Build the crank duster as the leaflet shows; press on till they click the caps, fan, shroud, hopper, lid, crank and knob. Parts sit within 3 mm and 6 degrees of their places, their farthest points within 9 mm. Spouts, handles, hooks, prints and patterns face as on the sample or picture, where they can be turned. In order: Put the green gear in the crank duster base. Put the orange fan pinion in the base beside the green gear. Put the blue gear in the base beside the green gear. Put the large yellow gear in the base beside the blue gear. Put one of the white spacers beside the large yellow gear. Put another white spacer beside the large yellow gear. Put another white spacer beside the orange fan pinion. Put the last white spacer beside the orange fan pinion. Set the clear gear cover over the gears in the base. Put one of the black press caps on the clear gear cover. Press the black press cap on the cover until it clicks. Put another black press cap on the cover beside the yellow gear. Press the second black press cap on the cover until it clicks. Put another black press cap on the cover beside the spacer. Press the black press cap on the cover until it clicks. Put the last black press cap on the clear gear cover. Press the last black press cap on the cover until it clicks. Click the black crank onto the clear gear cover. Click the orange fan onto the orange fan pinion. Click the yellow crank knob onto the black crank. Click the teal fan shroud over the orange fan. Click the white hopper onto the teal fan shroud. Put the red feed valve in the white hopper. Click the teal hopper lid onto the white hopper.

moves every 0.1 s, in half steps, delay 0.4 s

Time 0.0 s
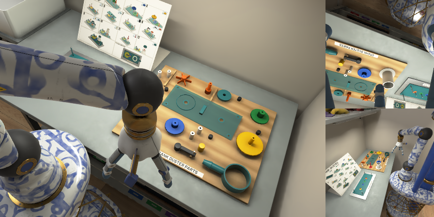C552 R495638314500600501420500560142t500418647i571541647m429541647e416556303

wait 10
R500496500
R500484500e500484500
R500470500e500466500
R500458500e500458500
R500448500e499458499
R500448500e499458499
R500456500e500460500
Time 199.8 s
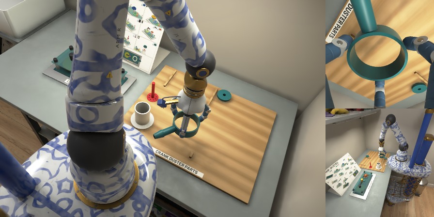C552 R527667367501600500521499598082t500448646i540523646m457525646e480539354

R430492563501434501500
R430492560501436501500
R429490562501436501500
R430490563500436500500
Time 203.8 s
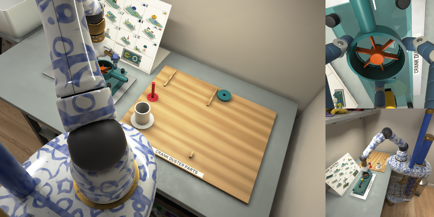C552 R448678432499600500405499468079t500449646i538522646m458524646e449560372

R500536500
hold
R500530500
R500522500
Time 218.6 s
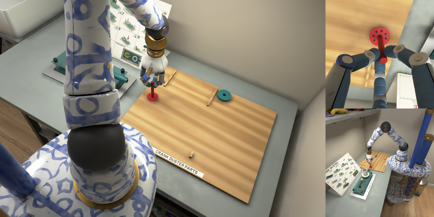C552 R501675413500600501432499573008t500492647i514508648m490506648e467551370

R463428514
R449424519499498501500
R440426525499496501500m509496495
R433430529500496500500e465482467
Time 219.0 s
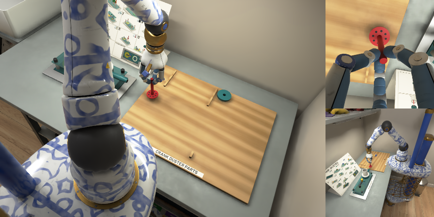C552 R499669414500600501432499573006t500493646i513507647m491505647e466550368

R429434528500496500500e466488471
R425436529500494500500
R426440530500494500500
R426440530500494500500
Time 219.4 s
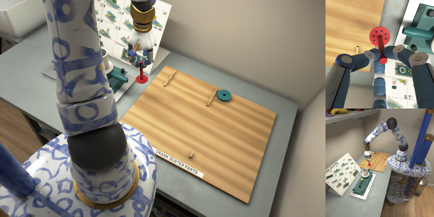C552 R488653418499600501431499572006t500493646i513508647m491505647e460543359

R425442529
R423446530499496501500
R423456530499494501500e473512507
R433480529e472516511
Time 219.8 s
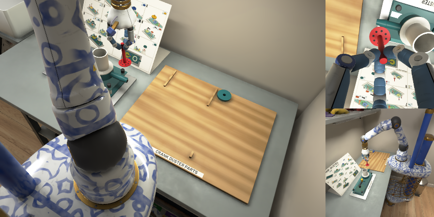C552 R471639424500600501428499569006t500493646i513508647m491505647e454541353

R447504521501498501500e477518514
R472526511
R490536504
R499524501
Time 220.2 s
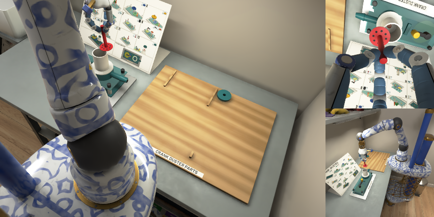C552 R454628431500600500425500566006t500493646i513508647m491505647e449542352

hold
R501500499
hold
R503500500
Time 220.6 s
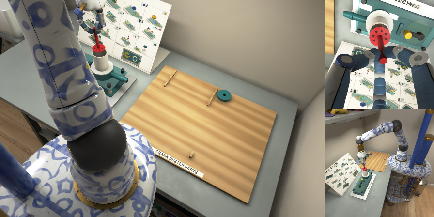C552 R448634433499600501425499566006t500493646i513508647m491505647e445545355

R507504496503504506500
R510508493507508510500
R509506494507504507500
R503506497
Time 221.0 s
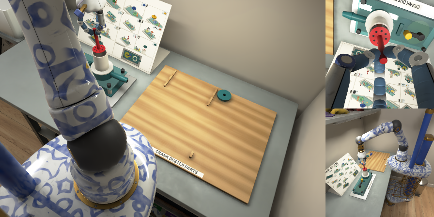C552 R448634433499600501425499566006t500493646i513508647m491505647e445545355

R499506499
R500508500
hold
hold
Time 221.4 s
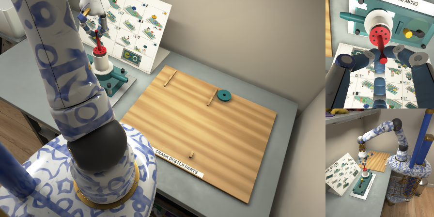C552 R450635432494600505427492568006t500493646i513508647m491505647e447543353

hold
R500500500499502501500
R497502500
R499506501
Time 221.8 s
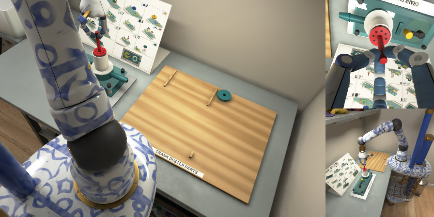C552 R450637432494600505427493568006t500493646i513508647m491505647e447543354

R500508500
R501510499
R501510499
R500506500
hold
